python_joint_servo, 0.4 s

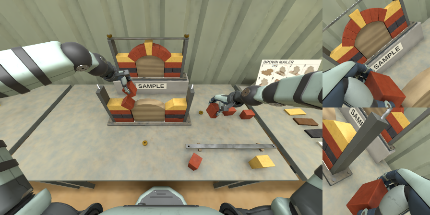R joints 160 14 -14 117 -13 -8 -26, 500 -275 183, -1 5 -100, 98 21 0, 53, tips 13 7 105, 18 72 105, 4 72 105, -11 72 102. L joints 142 35 52 98 49 -12 -19, 567 156 270, 0 -24 -97, -100 1 0, 52, tips 13 -8 104, 17 -73 105, 3 -73 105, -10 -73 102. Torso joints 724. Base. Head 0 48. Camera 135 -1 605, 67 0 -74, 0 -100 0
right.servo_j([2.792, 0.250, -0.253, 2.050, -0.234, -0.145, -0.460])
right.gripper.move(0.053)
right.move_thumb(0.013, 0.007, 0.105)
right.move_index(0.018, 0.072, 0.105)
right.move_middle(0.004, 0.072, 0.105)
right.move_ring(-0.011, 0.072, 0.102)
left.servo_j([2.473, 0.614, 0.905, 1.711, 0.848, -0.217, -0.330])
left.gripper.move(0.052)
left.move_thumb(0.013, -0.008, 0.104)
left.move_index(0.017, -0.073, 0.105)
left.move_middle(0.003, -0.073, 0.105)
left.move_ring(-0.010, -0.073, 0.102)
torso.move(0.724)
base.move(0.000, 0.000, 0.000)
head.move(-0.001, 0.837)

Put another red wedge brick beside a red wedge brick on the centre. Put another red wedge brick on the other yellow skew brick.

right.servo_j([2.930, 0.159, -0.115, 2.214, -0.203, -0.115, -0.199])
right.gripper.move(0.037)
right.move_thumb(0.013, 0.032, 0.101)
right.move_index(0.017, 0.059, 0.104)
right.move_middle(0.003, 0.064, 0.104)
right.move_ring(-0.010, 0.068, 0.102)
left.servo_j([2.437, 0.637, 0.887, 1.766, 0.813, -0.148, -0.318])
left.gripper.move(0.038)
left.move_thumb(0.013, -0.031, 0.100)
left.move_index(0.017, -0.062, 0.104)
left.move_middle(0.003, -0.065, 0.104)
left.move_ring(-0.010, -0.069, 0.102)
